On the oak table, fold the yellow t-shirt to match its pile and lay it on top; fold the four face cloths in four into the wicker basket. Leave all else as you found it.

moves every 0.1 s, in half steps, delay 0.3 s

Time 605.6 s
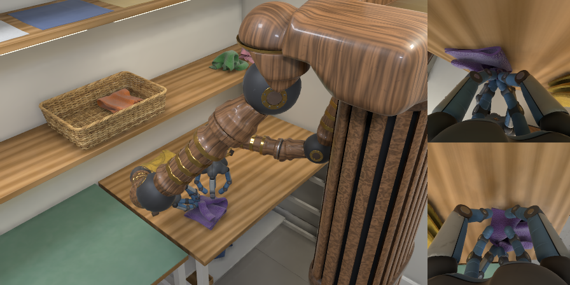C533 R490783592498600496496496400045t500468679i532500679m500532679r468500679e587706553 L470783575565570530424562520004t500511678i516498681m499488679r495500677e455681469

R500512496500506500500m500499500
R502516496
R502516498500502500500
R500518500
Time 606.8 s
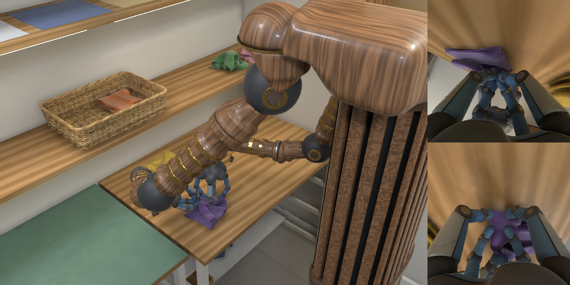C533 R489790590499600496490496401041t500469679i531500679m500530678r470500679e585705553 L470783575565570530424562520004t500511678i516498681m499488679r495500677e455681469

Rt500505500
Rt500505500i495500500r505500500
Rt500505500i495500500m500504502r505500500
Rt500505500i495500500r505500500
Rt500505500i495500500r506500500
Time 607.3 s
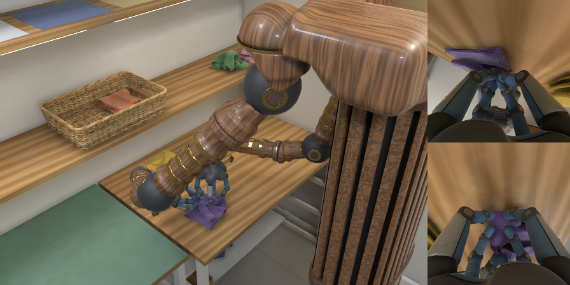C533 R489790590499600496489496401036t500474679i527500679m500530677r474500679e585706553 L470783575565570530424562520004t500511678i516498681m499488679r495500677e455681469

Rt500505500i495500500r506500500
Rt500505500i494500500r506500500
Rt500505500i494500499r507500499
Rt500505500i494500499r507501499
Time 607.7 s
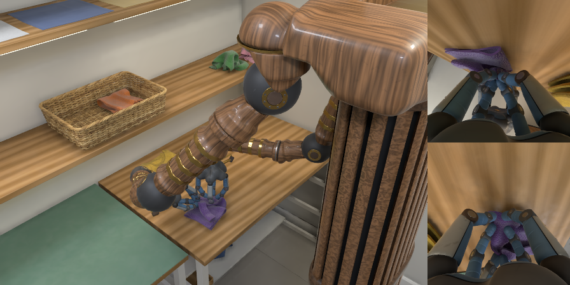C533 R489790590499600496489496401031t500480679i521500679m500530677r479500680e585705553 L470783575565570530424562520004t500511678i516498681m499488679r495500677e455681469

Rt500505500i494500499r507501499
Rt500505500i495500500r506501500
Rt500505500i495500500r506500500
Rt500506500i494500500r507500500
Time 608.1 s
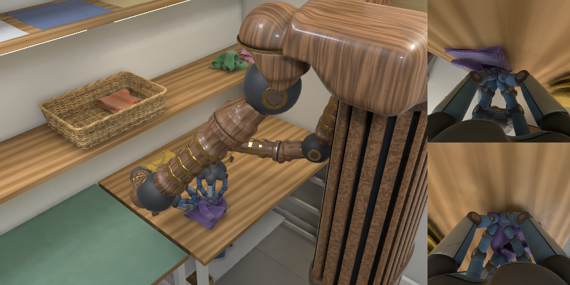C533 R489790591499600496489496401025t500486679i515500679m500530677r486500679e585705553 L470783575565570530424562520004t500511678i516498681m499488679r495500677e455681469

R504506500t500507499i493500499r509500500
Rt500509500i492500501r510500499
Ri490499500
Rt500514494i483499492m499494498r517498492
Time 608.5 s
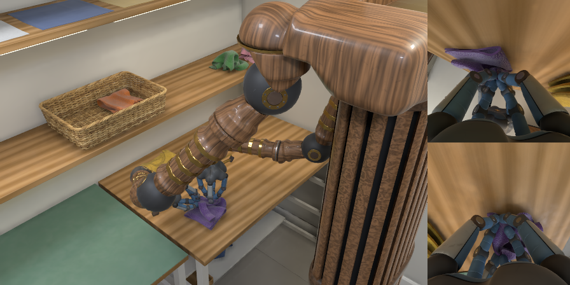C533 R489790591499600496489496401021t500490681i512501680m501531677r489500682e585705553 L470783575565570530424562520004t500511678i516498681m499488679r495500677e455681469

Rt500527484i466498477m499476489r536498478
Rt500538474i452497460m499462477r551498461
Rt500539472i450496457m500463476r554496457
hold
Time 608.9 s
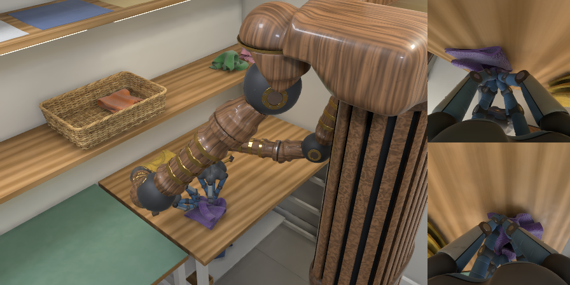C533 R489790591499600496489496401019t500492683i508503683m501530677r492503683e585705553 L470783575565570530424562520004t500511678i516498681m499488679r495500677e455681469

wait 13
R504502498
R504496496
R504492496
R504488496m499466477
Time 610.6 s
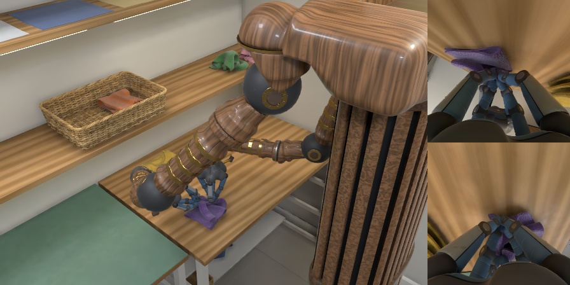C533 R489790591499600496489496401010t500495681i508505682m501525675r494506682e585705553 L470783575565570530424562520004t500511678i516498681m499488679r495500677e455681469

R506484496
R508482498500500502500
R508484498r552494458
R508484498502500504500
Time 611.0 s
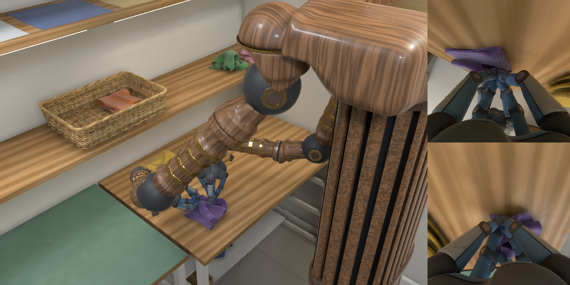C533 R489788590499600497489497401010t500495681i508505682m501524675r494506681e586706553 L470783575565570530424562520004t500511678i516498681m499488679r495500677e455681469

R508484498
R508486498502500504500
R508490500
R508492500500500502500
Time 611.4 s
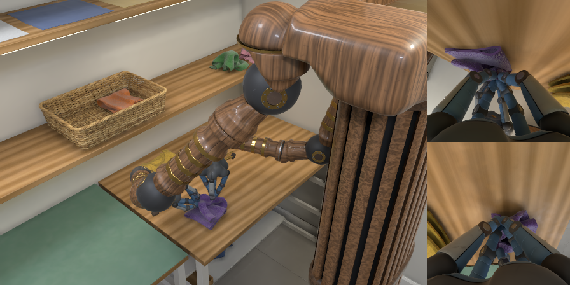C533 R490785590497600498489497401010t500495681i508506682m501524675r494506681e589706552 L470783575565570530424562520004t500511678i516498681m499488679r495500677e455681469

R504494500500500502500
hold
hold
R510490494504500500500
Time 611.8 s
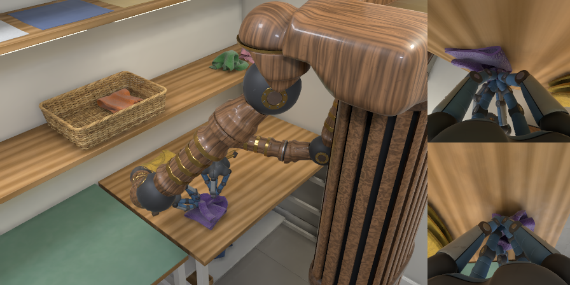C533 R491783589495600498489498401010t500495681i508506682m501525675r494506681e591707551 L470783575565570530424562520004t500511678i516498681m499488679r495500677e455681469

R516480488508500502500
R520478484512500502500
R522476482514500502500
R522474480514500502500
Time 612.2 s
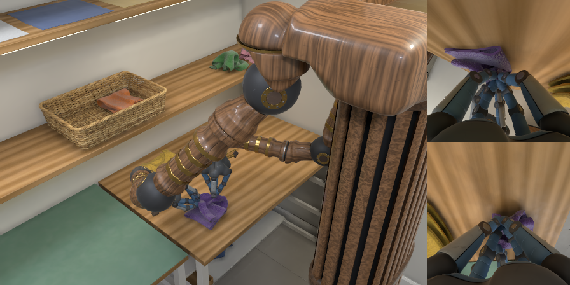C533 R492781589495600500489500401010t500495681i508506682m501525675r494506681e593707551 L470783575565570530424562520004t500511678i516498681m499488679r495500677e455681469

R520474476516500502500t500536474
R520476474518500502500i449495457
R518476472520500502500
R516478468522502502500
